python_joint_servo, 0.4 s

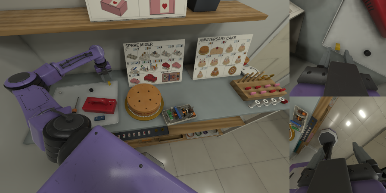R joints 163 74 57 118 8 -152 109, 341 -319 375, 0 0 -100, 0 -100 0, 94. L joints 56 89 116 91 -61 -99 -87, 437 552 72, 0 0 -100, -87 49 0, 42. Torso joints 780. Base. Head 31 55. Camera 112 37 625, 49 29 -82, 52 -86 0
right.servo_j([2.838, 1.286, 0.997, 2.057, 0.142, -2.649, 1.910])
right.gripper.move(0.094)
left.servo_j([0.984, 1.546, 2.020, 1.588, -1.061, -1.726, -1.511])
left.gripper.move(0.042)
torso.move(0.780)
base.move(0.000, 0.000, 0.000)
head.move(0.541, 0.962)

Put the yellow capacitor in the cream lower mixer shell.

left.servo_j([0.978, 1.546, 2.011, 1.590, -1.072, -1.705, -1.516])
head.move(0.539, 0.962)
